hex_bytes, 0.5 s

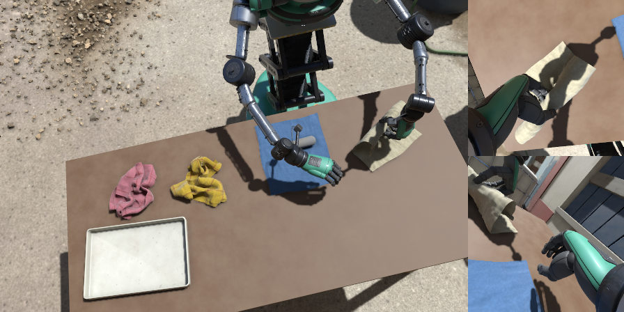R 256 1282 507, 44 88 -16, 83 -47 -30, 24, tips 15 27 124, 21 66 125, 4 66 125, -13 67 122, -27 69 109. L 472 1280 693, -36 74 57, -36 -67 65, 25, tips 18 -25 125, 22 -64 127, 4 -64 127, -12 -58 121, -27 -55 109. Base. Camera 2154, -6 91 42, 100 7 0

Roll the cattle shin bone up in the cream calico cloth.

800800800800800800BF68008008008008008008008008008008008008008008008178728DDB798047E4E57800800800800800800800800800800800800800800800800800800
